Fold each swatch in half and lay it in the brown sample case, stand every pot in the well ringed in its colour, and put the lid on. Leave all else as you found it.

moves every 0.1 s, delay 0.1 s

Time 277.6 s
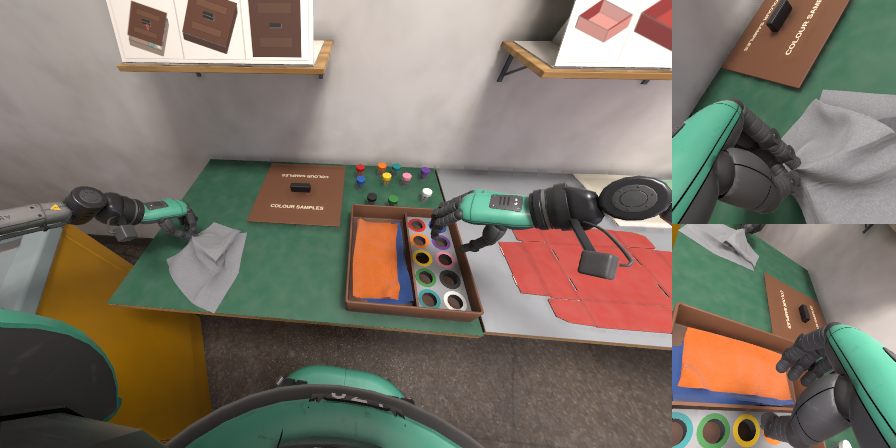C551 R554594313487598512414482548043t515518625i521576625m504576626r488577621l472578609e627537229 L400624345503600504438504422000t515464623i522451625m504454625r487453622l472451609e373535254 E508546

R492500502504498498500t500498500i500502500m500502500r500502500l500502500 L512487503499506500500
R491499502505499498500r500501500 L514486503499506500500
R491499502505498498500t501498500i500502500r500502500l500502500 L514486503500507500500
R490500501506498498500r500501500 L514486503500507500500
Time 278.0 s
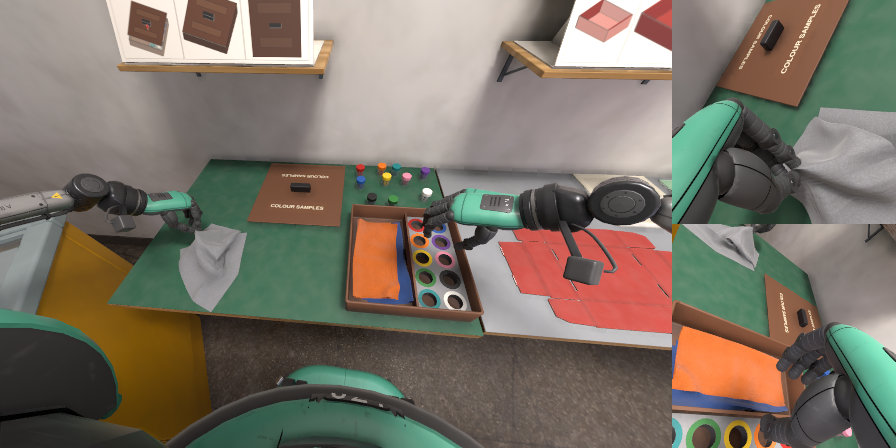C551 R551594314489598517412482545046t514517625i521578625m504578626r488578622l472580609e627537230 L404620346503600503432504427000t515464623i522451625m504454625r487453622l472451609e373535254 E508546

R490500502506498498500t500498500i500502500m500502500r500502500l500502500 L515484504500507500500
R489500502506498497500t500498500i500501500r500501500 L516484504500507500500
R489499503506498497500t500498500i500502500r500502500 L517484504501508501500
R489499502507498497500i500501500r500501500e498498508 L517484505502508501500
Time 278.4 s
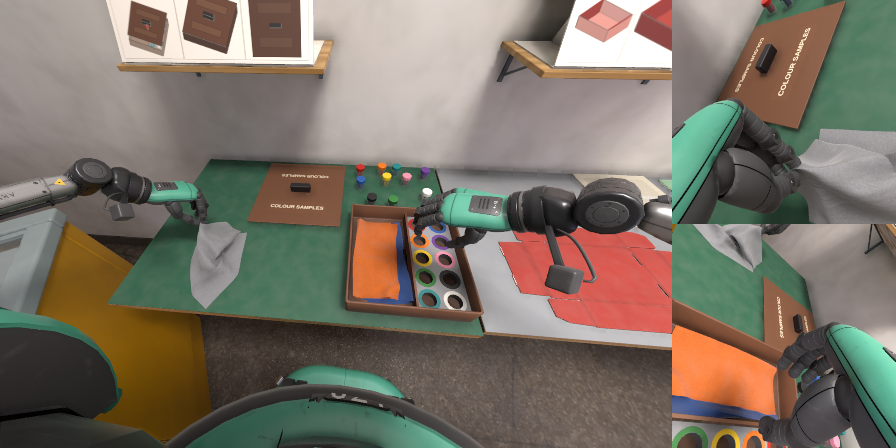C551 R547594315492596525410482541050t515515625i521580625m504580626r488580622l472582610e627538233 L411613347503600503425504434000t515464623i522451625m504454625r487453622l472451609e373537255 E508546

R488499502507498497500t500498500i500502500m500502500r500502500l500502500 L518483505503508501500
R488499502507498497500 L518483505504508501500
R487500502507497497500t500498500i500502500r500502500 L519483504504509501500
R488500503507497497500 L519483505504509501500
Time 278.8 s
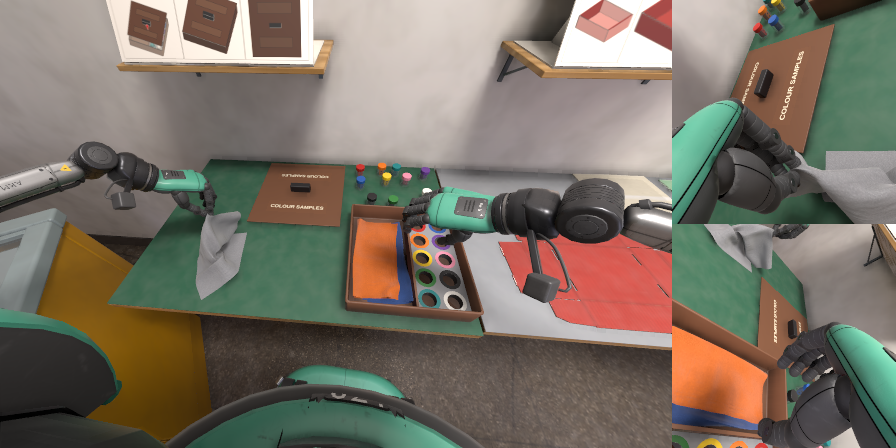C551 R542593316495594535408482536054t515512625i521581625m504582626r487582622l472585610e626538236 L419606349501600507417505445000t515464623i522452625m504454626r487453622l472451609e374541256 E508546

R487500503507497497500t500498500i500502500m500502500r500502500l500501500 L519483505504509501500e502506505
R487500503508498497500 L519483505505509500500e503507507
R486499502508497497500t500498500i500502500m500502500r500502500l500502500 L519482506505509500500e504510508
R487499502508497496500i500501500r500501500 L520483505504509501500
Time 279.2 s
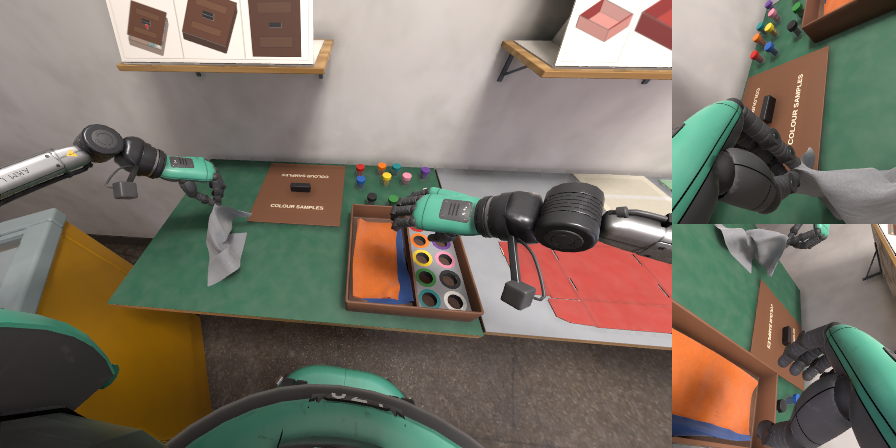C551 R537593318497590543406483531057t515511625i521583625m504583626r487584622l472585609e626539239 L426599351501599513411507455000t514464623i522452625m504454626r487453622l472451609e375543258 E508546

R487500503508497496500t500498500i500502500m500502500r500502500l501502500 L520482506504509501500
R487500503508498497500i500501500r500501500 L521482505505509501500
R486499503508497497500t500498500i500502500m500502500r500502500l500501500 L520481506505509501500
R487499502507497497500 L520481505505508502500
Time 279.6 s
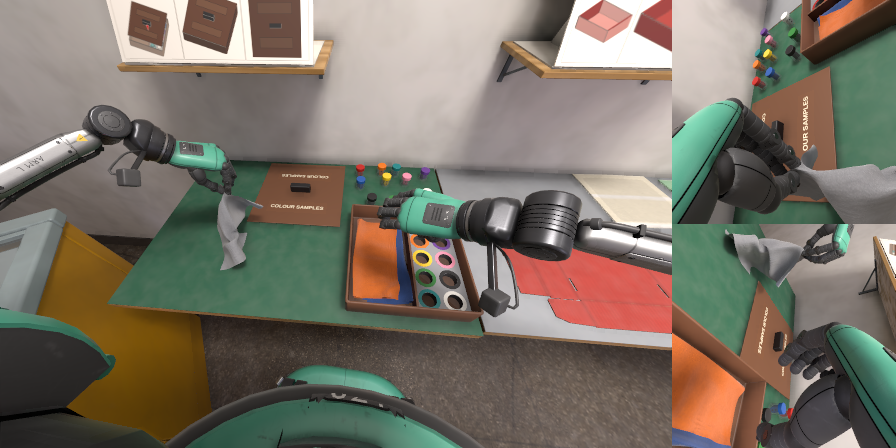C551 R532593319500585553404484525061t515509625i521585625m503585626r487586622l473588609e624540244 L434592354502598519406508467000t514464623i522452625m504454626r487453622l472451609e377549262 E508546

R487499503508497497500t500498500i500502500m501502500r500502500l500501500 L521482505506508502500
R487500503508498497500 L521482505506508502500
R487500503508498497500t500498500i500502500m500502500r500502500l500502499 L520482506506508502500
R487500503507497497500i500501500r500501500 L520481506506508502500
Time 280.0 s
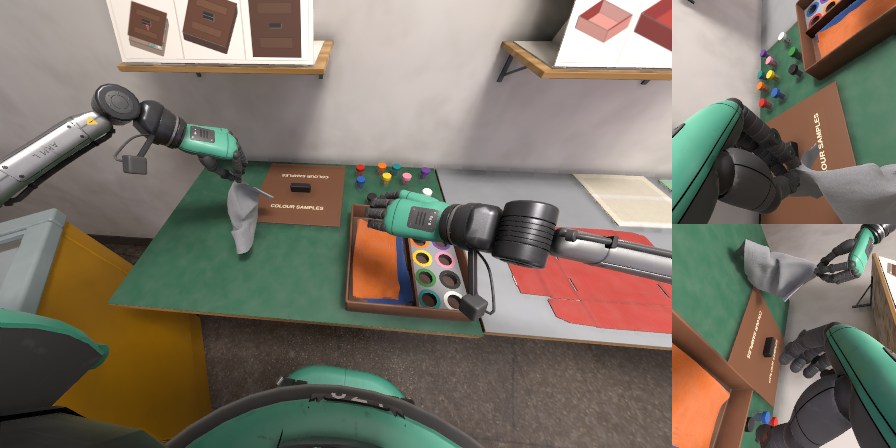C551 R526593321501579562403486520065t515507625i521587625m504587626r487587622l472589609e623543248 L442585356501596527402507479000t514464623i522452625m504454626r487453622l472451609e380553267 E508546

R488500503507497496500t500498500i500502500m500502500r500502500 L520482505505508501500
R488500502507498497500i500501500m500501500r500501500e494504512 L519482505505507501500
R488500502507498497500t500498500i500502500m500502500r500502500l499505499e494505511 L518482505505507502500
R489499502507498497500m500501500 L517482505505507502500
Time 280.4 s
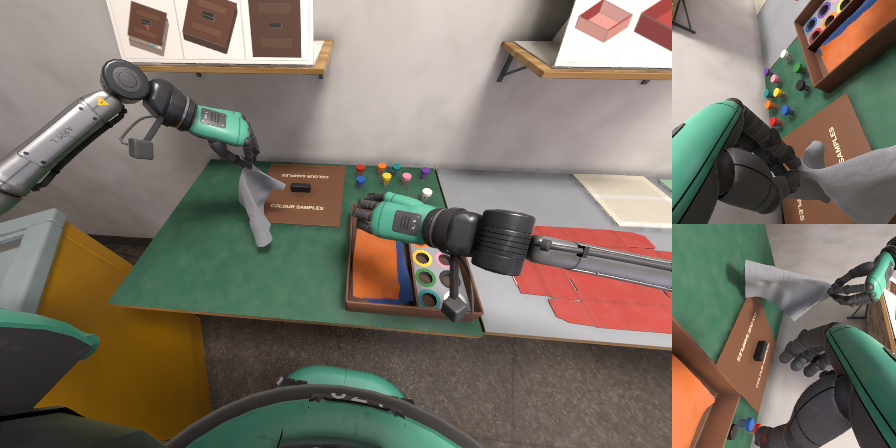C551 R521593322502572569402489515068t515505625i521589625m504589626r487589622l473587610e620546253 L450577359502594534401506491000t514464623i522452625m504454626r487453622l472451609e384555274 E508546

R489500502506497497500t500498500i500502500m500502500r500502500 L516483505505507501500
R490500502506498497500l500502499 L515484505505505501500
R489500503506498498500t500498500m500502500r500502500l500502499 L514484505506504501500
R490499503506498498500i500501500r500501500 L513484504506503501500
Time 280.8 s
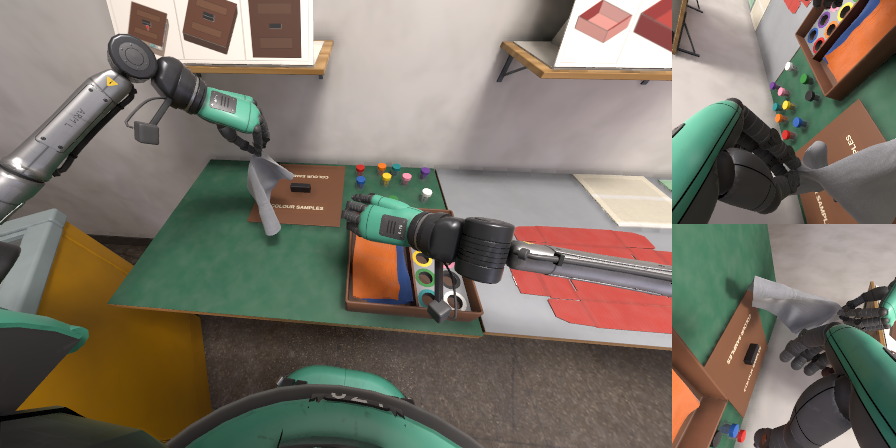C551 R516592324503564576401492511072t515503625i521591626m504591626r487591622l472592608e617550258 L458569361503591542400503501000t514464623i522452625m504454626r487453622l472451609e389556280 E508546

R491500502506498498500t500498500i500502500m500502500r500502500 L513484504506503501500
R492500501505498498500l500501500 L512485504506503501500
R492500501505498498500t500498500i500502500r500502500l500501500 L511485503505503501500
R493500502504498498500m500501500 L510487503505502501500
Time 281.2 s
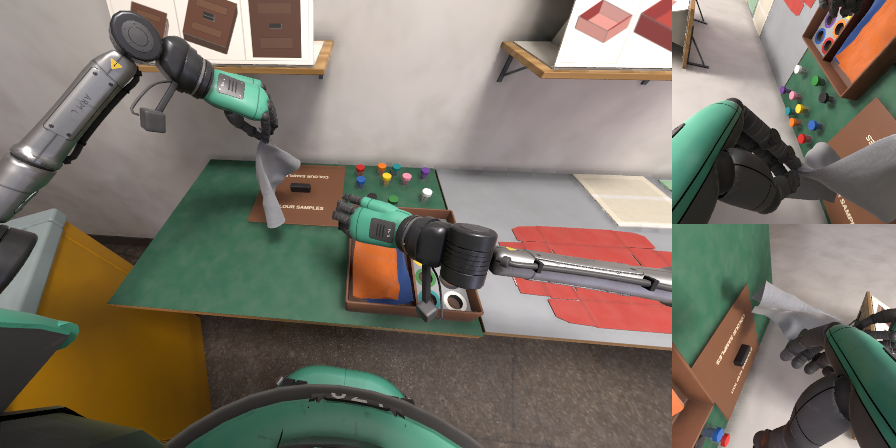C551 R513592325502559581400494508076t515502625i521592626m504592626r487593622l472594607e615552260 L462563363504587548400502505000t514464623i522452625m504454626r487453622l472451609e391556283 E508546

R493500502504499498500t500498500i500502500m500502500l501501499 L509487503504502501500
R493500501504499498500r500501500 L508488503504502500500
R494500501504499498500 L507489503504502500500
hold
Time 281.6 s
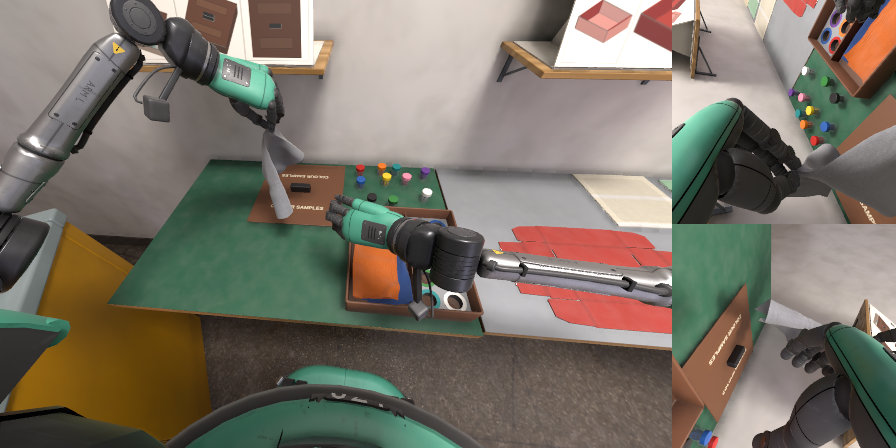C551 R510592326503554584400497505080t515499625i521594626m504594626r487594622l473593608e613554262 L466558364504584553400500508000t514464623i522452625m504454626r487453622l472451609e394555286 E508546

Rl499503499
hold
Rl499503499
L500499500
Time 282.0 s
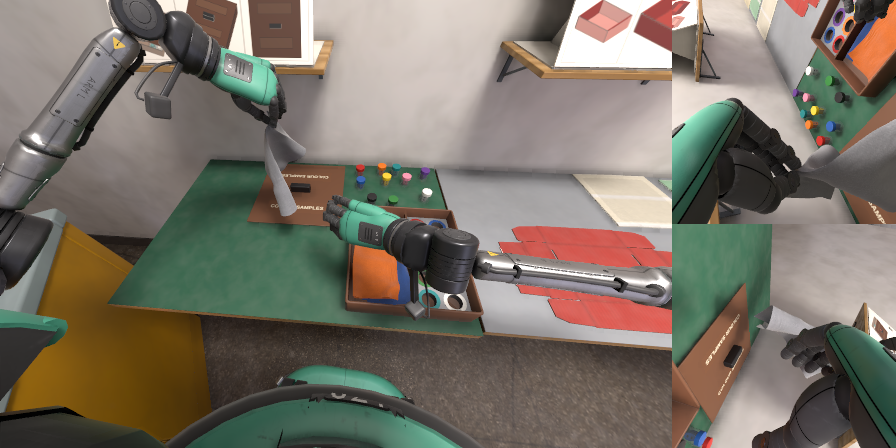C551 R509592326503552585400497505080t514499625i521594626m504594626r487595622l473594607e613554263 L467557365505583555400500509000t514464623i522452625m504454626r487453622l472451609e394555287 E508546

hold
hold
hold
hold
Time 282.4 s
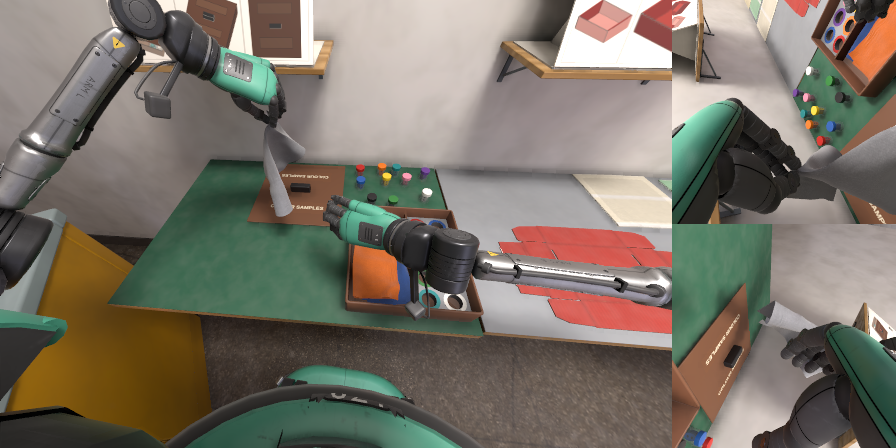C551 R509592326502552585400497505080t514499625i521594626m504594626r487595622l472596607e613554263 L467556365505583555400500509000t514464623i522452625m504454626r487453622l472451609e394555287 E508546

hold
hold
hold
hold
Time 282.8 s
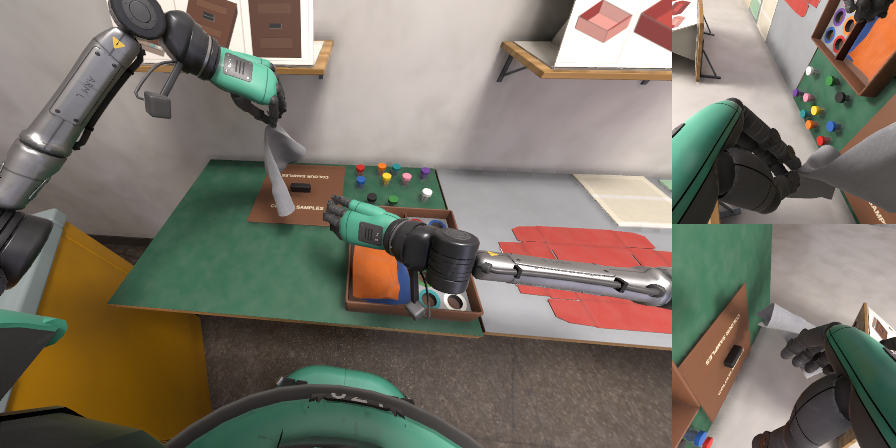C551 R509592326503552585400497505080t514499625i521594626m504594626r487595622l472596607e613554263 L467556365505583555400500509000t514464623i522452625m504454626r487453622l472451609e394555287 E508546

hold
hold
hold
hold
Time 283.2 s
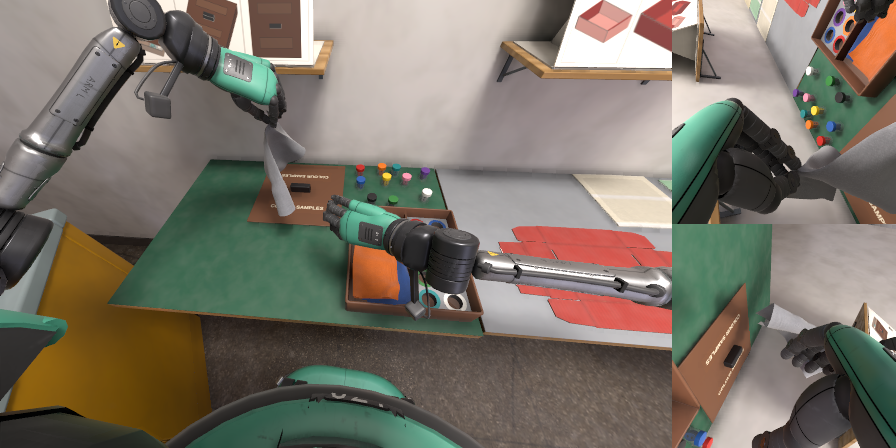C551 R509592326503552585400497505080t514499625i521594626m504594626r487595622l472596607e613554263 L467556365505583555400500509000t514464623i522452625m504454626r487453622l472451609e394555287 E508546

hold
hold
R497500502499497500500
R495500503499494500500t501499500
R493500504499492501500t501504500i500498500m500499499
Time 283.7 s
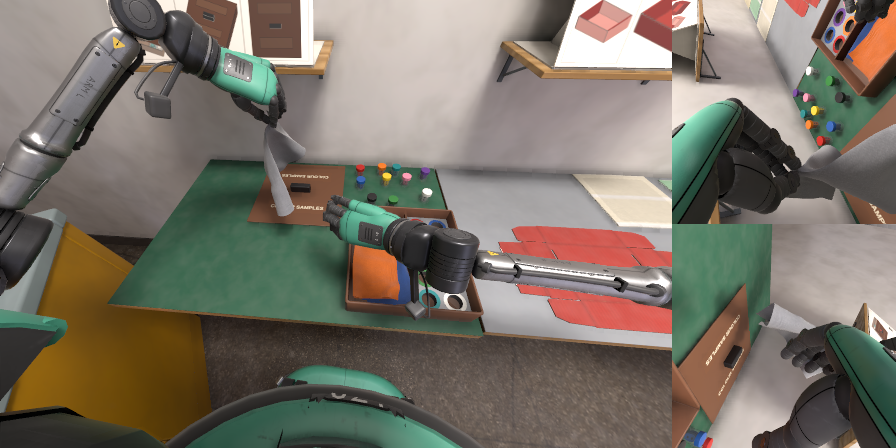C551 R509592326501553585400497503080t515499625i521594626m504594626r487595622l472596607e612554263 L467556365505583555400500509000t514464623i522452625m504454626r487453622l472451609e394555287 E508546

R493500505499491501500t500501500i500499500m500499500
R492500506498489501500t500505500i500497500m500498500
R491499506498488501500t500499500i499500500m500500501r500499500
R489500506498487501500i500501500
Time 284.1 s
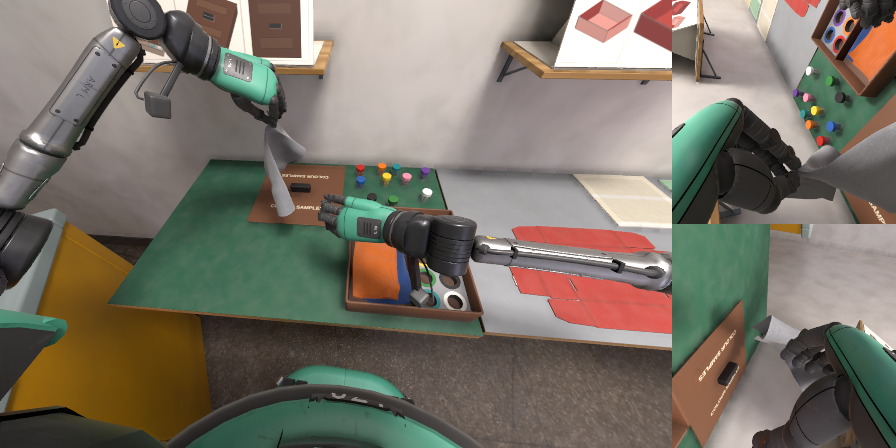C551 R505592328490554584401496491077t515501625i521593626m504593625r487595622l472596607e612550265 L467556365505583555400500509000t514464623i522452625m504454626r487453622l472451609e394555287 E508546

R488500507498487501500i500501500m500501500
R488500508498486501500
R488500508498485501500t500499500i500501500l500499500
R487500508498485501500t500504500i500498500m500499500
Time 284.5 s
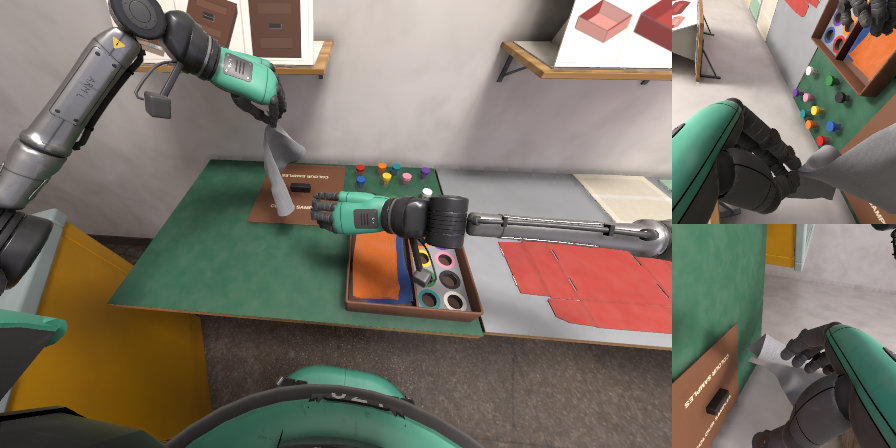C551 R500593331474556579404494472078t515500625i521593626m504594626r487594622l472596607e610542270 L467556365505583555400500509000t514464623i522452625m504454626r487453622l472451609e394555287 E508546

R487500509497485501500t500501500i500499500
R487500509497485501500t500505500i500497500m500498500
R488500510498485501500t500499500i500501500m500500499
R487501509498485501500i500501500l500498501
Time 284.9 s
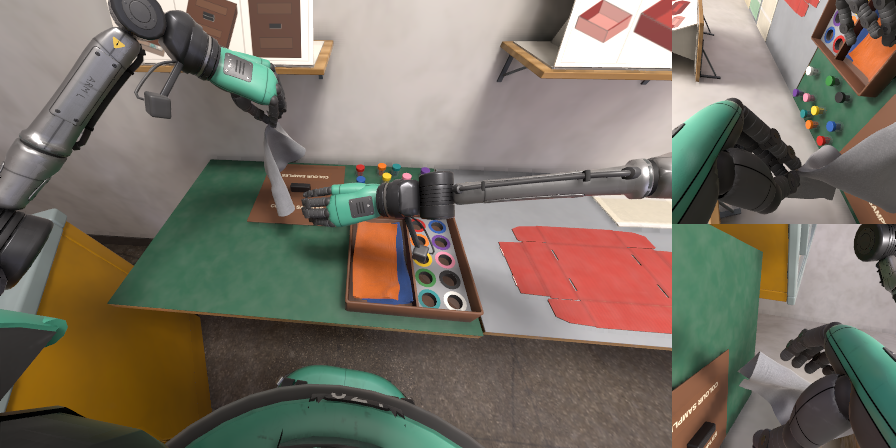C551 R495593334457558569412491453075t515503625i521592626m504593626r487594622l473594607e600523280 L467556365505583555400500509000t514464623i522452625m504454626r487453622l472451609e394555287 E508546

R487500508497485501500i500501500m500501500r500499500
R487500508497485500500m500500501
R488500508498486500500l500500501e475499513
R488500507498487501500m500499500l500501500e481508511 Le500501500
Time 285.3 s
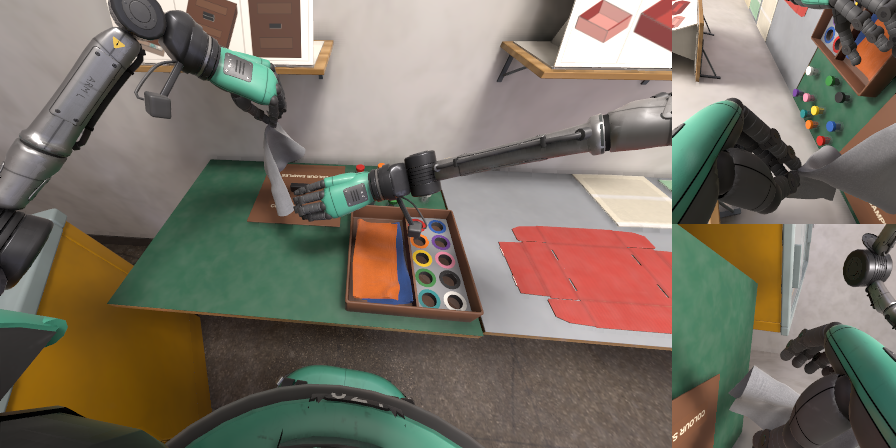C551 R489593338443559557424488436076t515502625i521593626m504593625r487593622l473593608e586515286 L467556365505583555400500509000t514464623i522452625m504454626r487453622l472451609e394555287 E508546

R490501506498488501500t500499500i500501500m500500499e484513510
R490499507499489501500t500504500i500498500m500499500e483510509
R491501506499490501500t500500499i500499500e483512509
R492502505499492501500t500505500i500497500m500498500e487513507
